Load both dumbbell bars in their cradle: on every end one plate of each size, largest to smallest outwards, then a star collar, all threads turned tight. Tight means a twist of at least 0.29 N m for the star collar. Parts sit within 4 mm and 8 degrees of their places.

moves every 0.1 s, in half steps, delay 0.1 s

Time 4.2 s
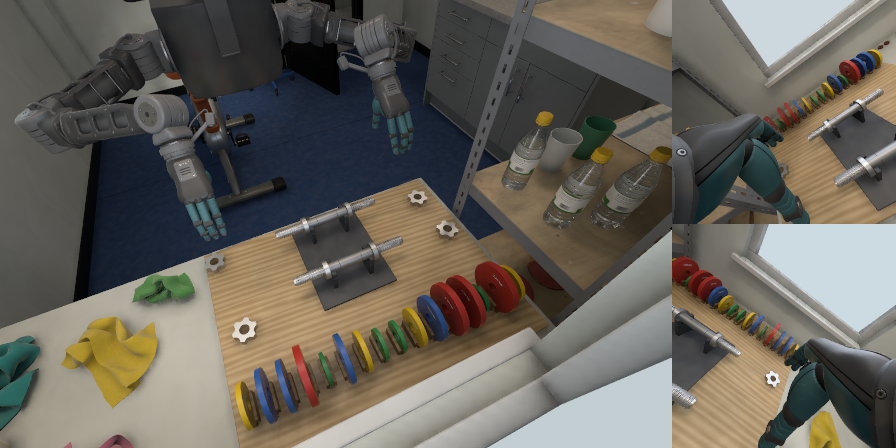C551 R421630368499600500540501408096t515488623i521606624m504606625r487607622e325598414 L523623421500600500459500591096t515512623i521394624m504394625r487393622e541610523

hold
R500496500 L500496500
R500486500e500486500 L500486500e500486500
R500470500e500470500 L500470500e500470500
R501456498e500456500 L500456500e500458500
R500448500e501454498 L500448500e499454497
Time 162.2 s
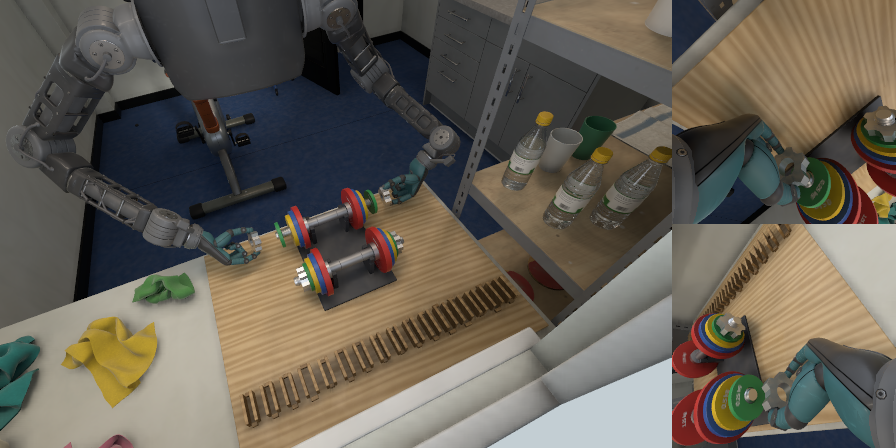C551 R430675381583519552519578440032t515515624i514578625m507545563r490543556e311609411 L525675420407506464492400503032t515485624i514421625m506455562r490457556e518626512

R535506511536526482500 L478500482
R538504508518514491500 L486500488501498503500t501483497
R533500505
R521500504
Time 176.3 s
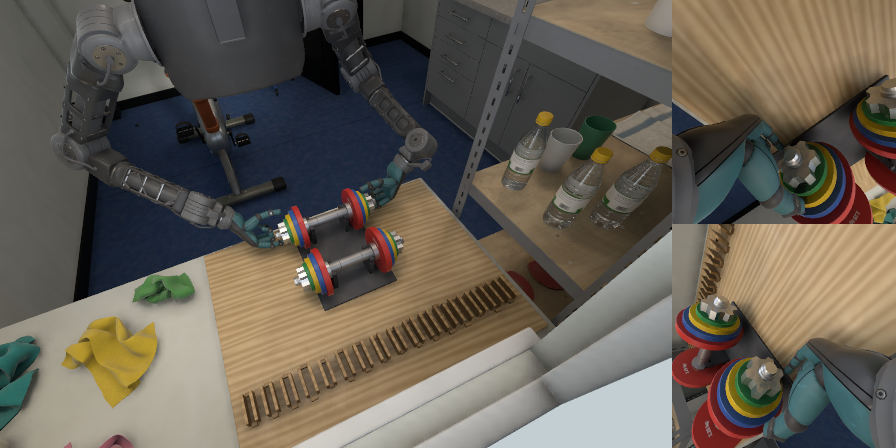C551 R446677395594509534510587451050t515502624i515591625m507543574r490540566e320622425 L510675416408511461489401498051t515499624i515409625m506456574r490460566e510627515

R501500498502500501500t500506500i500495500 L502500501498500499500t500494500i500505500
R507494477512498499500t500509501i500491501 L504502496485500499500t500491501i500508501
R515488452521494497500t500505500i500494500 L510502485469502500500t500495500i500504500
R516488450528492498500t500504500i500496500 L511502483460502500500t500496500i500504500
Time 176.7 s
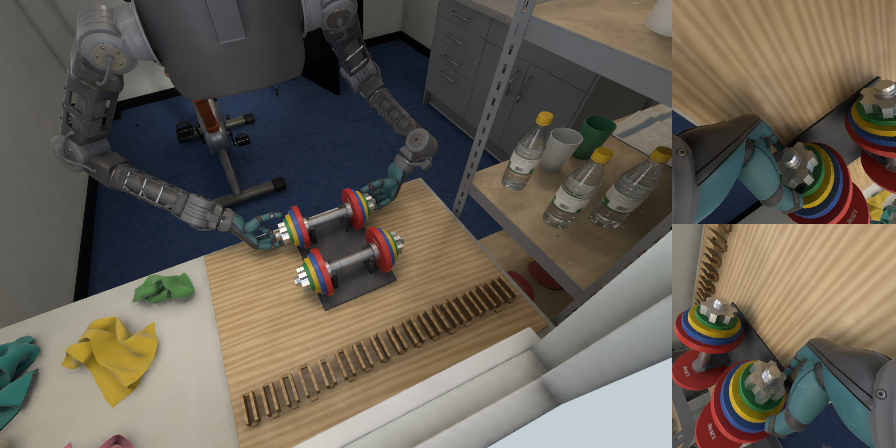C551 R447677392593507535510589456041t515508625i515585626m507543574r490540566e321622424 L511675416408509461488401505042t515492625i515414626m506456574r490460566e509627515

R512492468528494498500t500508500i500492500 L508502488461502498500t500492500i500508500
R505496489519496498500t500511500i500488500 L503502499474500498500t500489500i500511500
Rt500510500i500489500 Lt500490500i500511500
Rt501505499i501495499 Lt500498499i500505499
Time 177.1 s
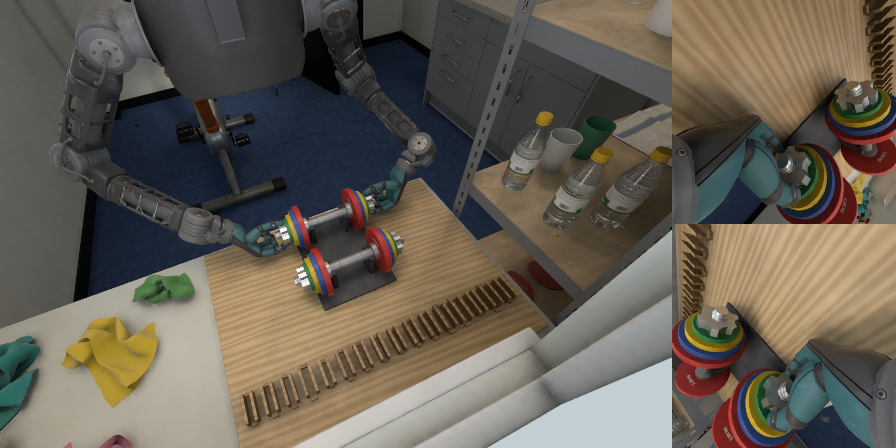C551 R449675387592500540513595471033t514513625i515578626m507543574r490540566e324624415 L512675414408501461488404527032t515486625i515421626m506456574r490460566e505629514

Rt502516498i502484497m500500497r500500498 Lt501488498i502516497m500500498r500500498
Rt503526494i503474493r500500497 Lt501476495i503526494m500500497r500500497
Rt503527494i503473493m500500497r500500497 Lt501473495i503528493m500500497r500500497
Rt503530493i504470492m500500497r500500497 Lt502471494i504531492m500500497r500500497
Rm500500497r500500497 Lm500500497r500500497
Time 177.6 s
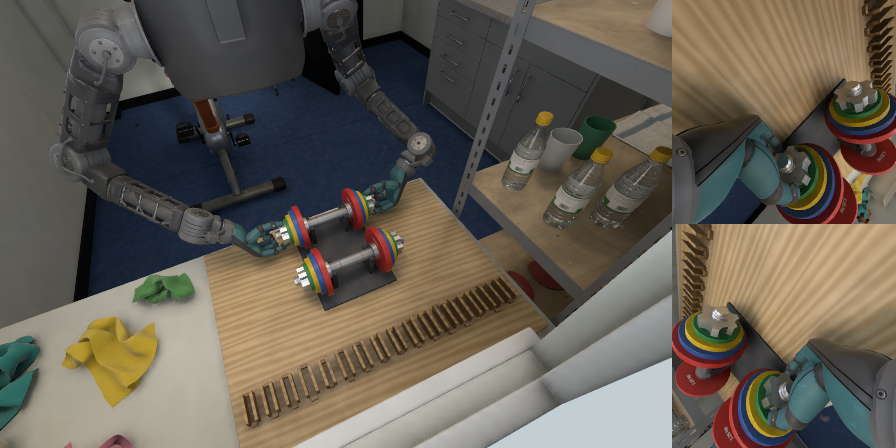C551 R449675386592500540513595471031t514514624i515577625m507543571r490540563e325624414 L512675414408501461488404527030t515484624i514422625m506456571r490460563e504629514

Rm500500497r500500497 Lt502472493m500500497
Rm500500497r500501497 Lm500500497r500499497
hold
Rm500500497r500501498 Lm500500497r500499497
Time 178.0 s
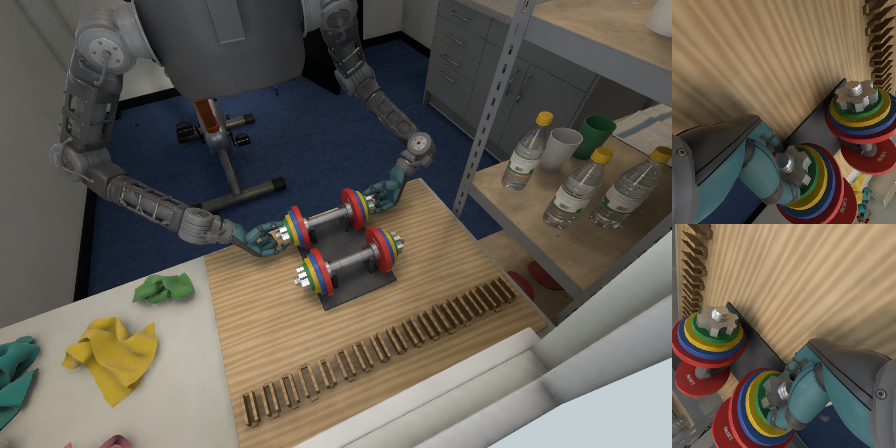C551 R449675387592500540513595471030t515515624i517577625m507543567r490540559e324624414 L512675414408501461488404526030t515484624i516422625m506456567r490459559e504629514

R499500497
R500500496 Lm500500497r500499498
Ri502471492m500501499r500501499
hold
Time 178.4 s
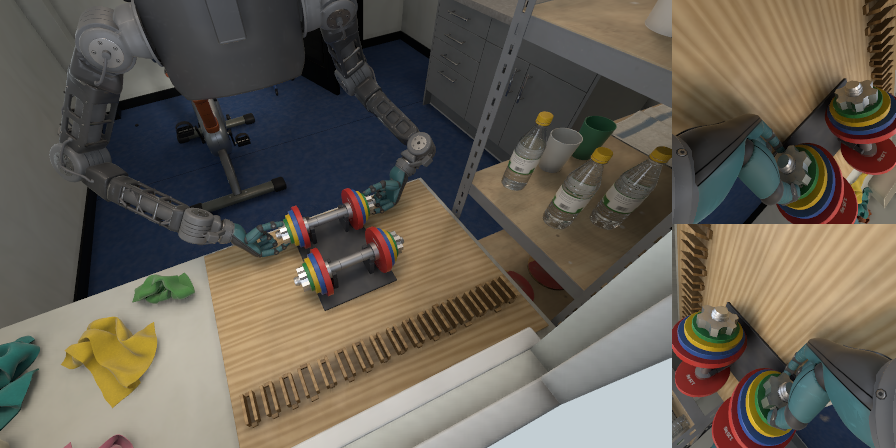C551 R449675387592500540513595471031t515514624i517577625m507543564r490541557e325624414 L512675414408501461488404526030t515484624i516422626m506456564r490458556e505629514

hold
R499498497511500505500 L501500498487500496500
R498498499524500510500 L501502498474500489500
R498498499531500513500t505530493m500501499r500501499 L501502498467500486500
R498498499533500514500 L502500496467500486500
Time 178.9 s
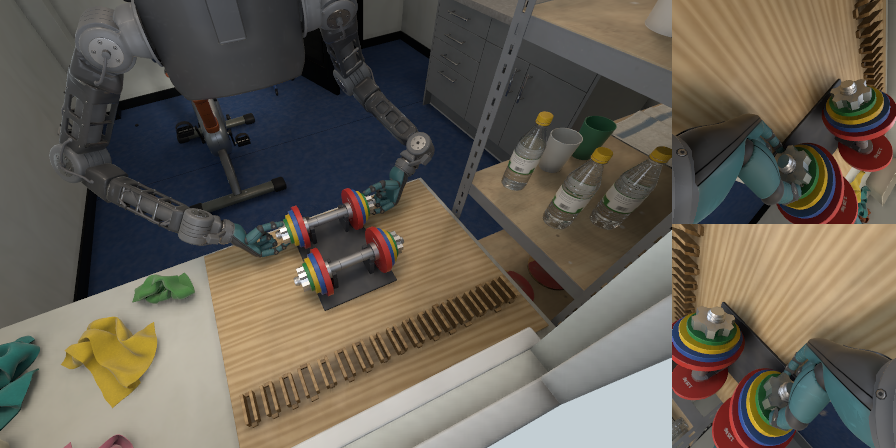C551 R449675386592500539510597478031t512515624i517577625m507544563r490542556e325624413 L512675414408501461485407534030t518484624i515423625m506456563r490458556e502629515

R498498499534500513500t509529493 L502498496467500486500t496471493m500499500r500499500e481498506
R498498499534500513500t512529494 L502498496467500486500e495492511
R500498500526500511500 L503498495472500488500
R501496498519498507500t514529493 L504496493479498492500t492472493
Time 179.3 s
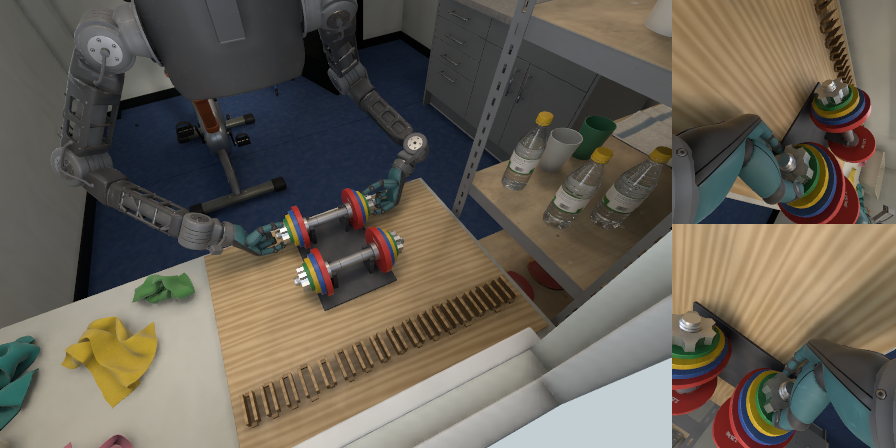C551 R449675387592500539500600499031t509515624i518577625m507545562r490543555e327624410 L511676414408501462477418553030t521484624i513423625m506455563r490457556e499628517

R501500498495500497500 L502498496505500503500
Rt516529493i499470492
L502496496
Lt502475494i505531491
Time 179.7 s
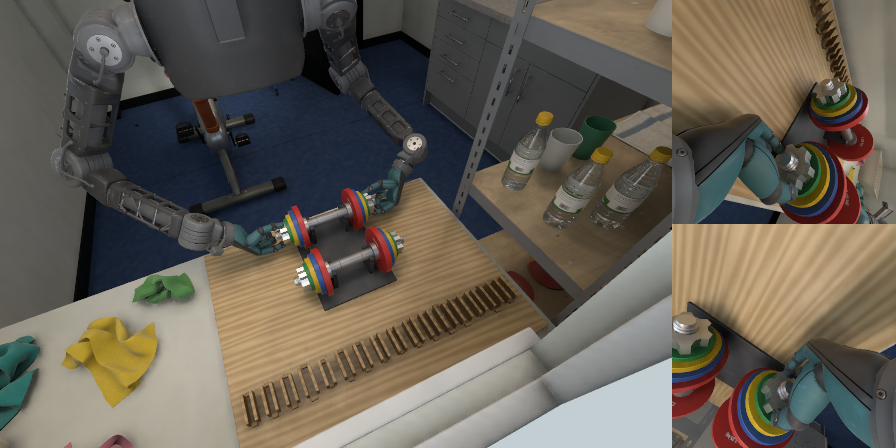C551 R449675387592500539500600499031t511515624i517577625m507545562r490543555e327624410 L511676414407502462477418553027t512482624i514424625m506455563r490457556e500628517

hold
R501498498500500500500t509517498i501483497 L502494492502498501500t501486498i502517497
R500496500493500496500t501502500i501498500 L504490488506498505500t499499500i499502500
R500496500491500496500t500498500i501502500 L504488487510498507500t500502500i499498500
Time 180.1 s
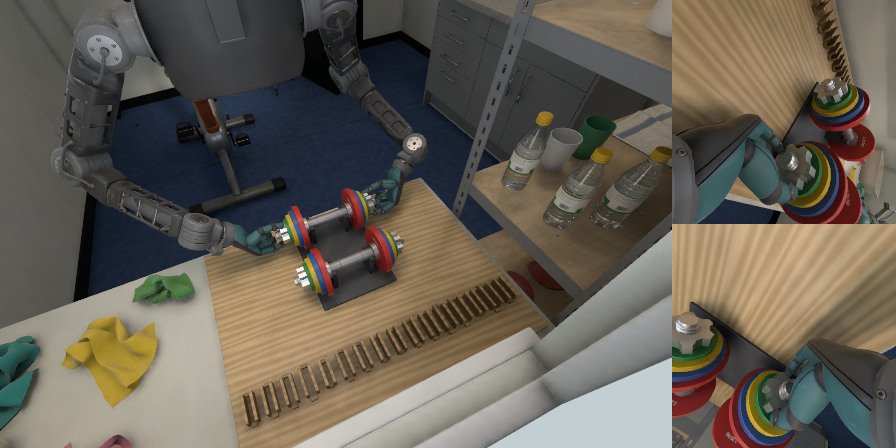C551 R449675387592500539501600498031t511515624i515578625m507545562r490543555e327624410 L511676414408502462477418552028t512482624i515424626m506455563r490457556e500628517

Rt500496500i500503500 Lt502504500i501497500
R501498498t500490500i499507500m500499502r500499502 Lt503509500i501493500m500501502r500501502
Rt502491500i499509500m500498507r500498506 Lt504511500i501491500m500501506r500502506
R500500500490500497500t503491500i500511500m500498507r500497506 L497500501513500502500t503511500i500489499r500503507e503502499
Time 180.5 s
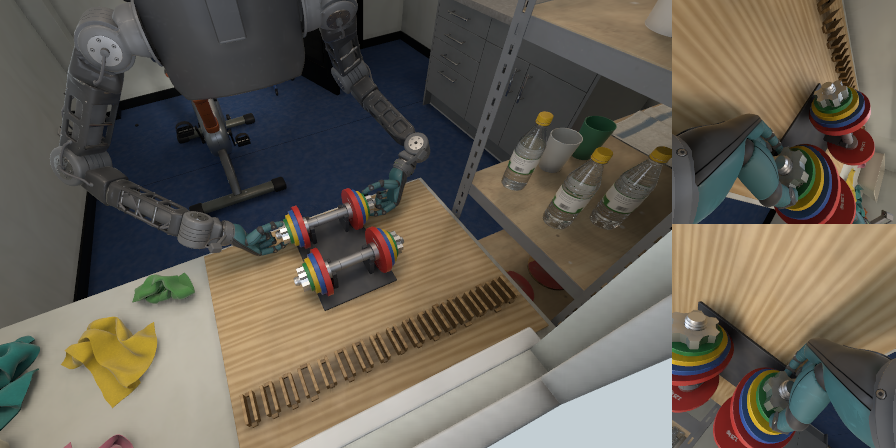C551 R449674386592500539503600494039t511510624i515583626m507545563r490543556e327624411 L512675413408501461479415548036t512488624i515418626m506455563r490457556e502628517

R502500501470502496500i500505500m500499507r500498506 L495500502537498507500i500494499m500500506r500502506
R503498504452504494500m500500505r500499505 L494498499559498512500i500498500m500500506r500501504
R503496504438504489500t501500500 L496496498575496515500r500500503
R501496503445504490500m500501502 L501496498567496513500
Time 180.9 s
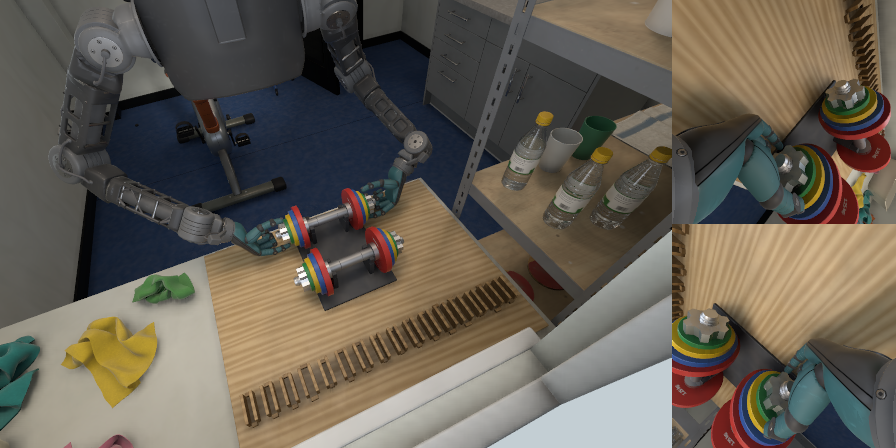C551 R449674387593504538505597476051t514501624i515592626m507543572r490540564e325623413 L511675413408505461483406528051t515498624i515408625m506456571r490460564e506627516

R500498500468502493500 L501498498538498508500
hold
L498500499502500501500
hold
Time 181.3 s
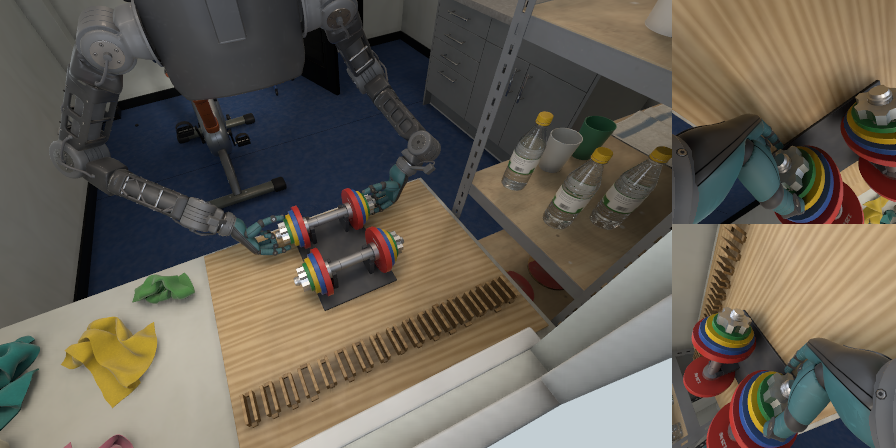C551 R449674387593508535510587452051t515502624i515592626m507544574r490540566e323623418 L511675412409511461489401497051t515499624i515408625m506456574r490460566e515627513

hold
hold
hold
R499500502
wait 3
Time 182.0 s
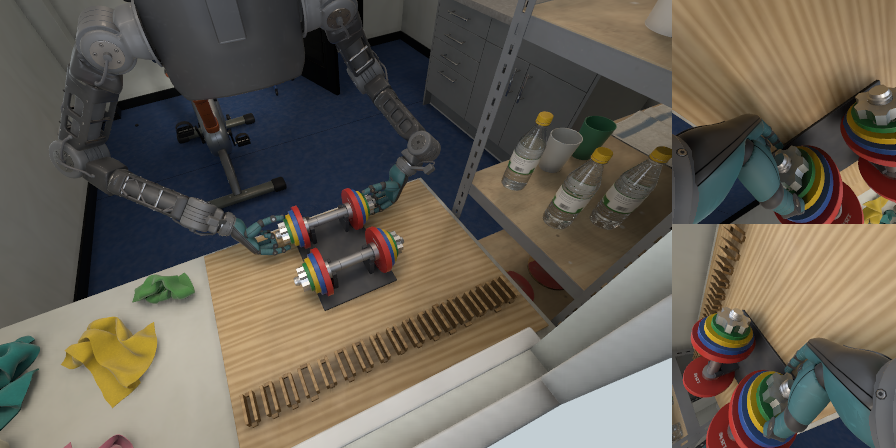C551 R449674387593508535510587452051t515502624i515592626m507544574r490540566e323623418 L511675412409511461489401497051t515499624i515408625m506456574r490460566e514627513

R498502499512498499500t500506500i500496500 L503502504484500501500t500494500i500505500
R497504496523496498500i500490500 L504504506467502499500t500493500
R496504496530494499500t500506500i500496500 L504506506458502499500t500493500i500505500
R497502496528494498500t500510500i500492500 L503504504461502498500t500489500i500509500
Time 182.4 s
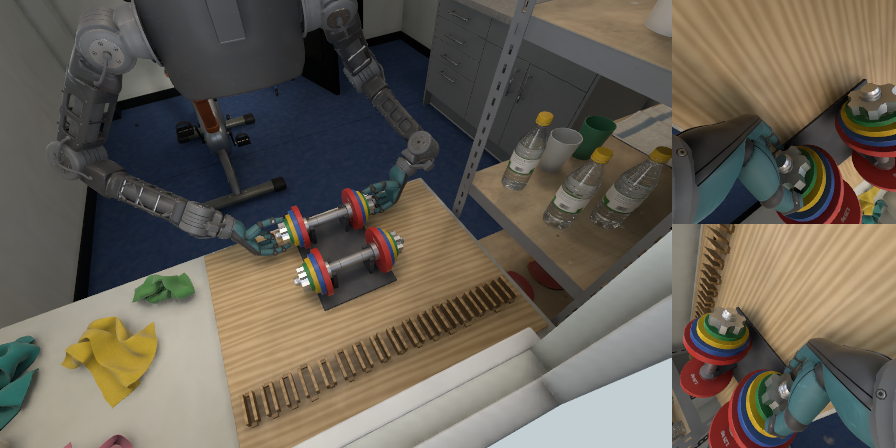C551 R449674387593505536511591459044t515506624i515587626m507544574r490540566e323622415 L511675413408507461489401508045t515494624i515412625m506456574r490460566e512627515

R498500499519496498500t500512500i500489500 L504502502476500499500t500488500i500512500
R500500500507498499500t500511500i500489500 Lt500489500i500512500
Rt500498500i500499500 Lt501498500i501503500
Rt501508499i501489498m500500499r500500499 L500500500500500500500t501487498i502513498m500500498r500500498
